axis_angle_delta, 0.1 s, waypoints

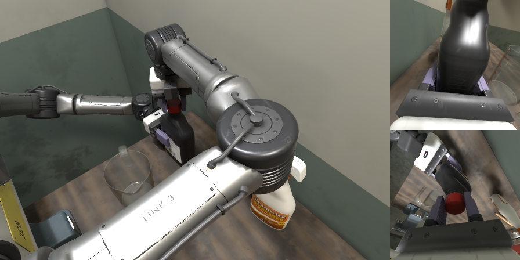R 485 69 233, 0 0 -100, 83 -56 0, 39. L 484 86 94, 4 -100 1, -100 -4 0, 57. Camera 219 -380 708, 39 54 -75, 78 -63 -4

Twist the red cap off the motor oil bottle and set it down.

right position: 0.2 -1.2 1.0; rotation: -0.13 0.16 -0.98 1.0; gripper: 2.9
left position: 0.1 0.0 0.0; rotation: 0.99 -0.15 0.06 0.5; gripper: 4.8
